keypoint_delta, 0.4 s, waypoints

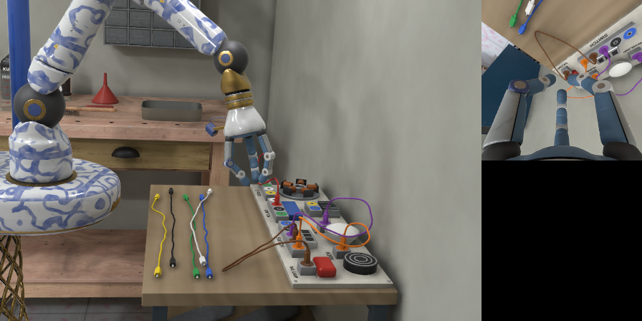R 52 369 1187, 26 95 -19, 89 -16 42, 22, tips 0 -19 147, 16 10 147, -16 9 147. Base. Camera 562, 2 27 96, 100 -6 0

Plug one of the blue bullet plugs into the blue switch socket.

R479546475486495480472512515i500500500m500500500 B500500500
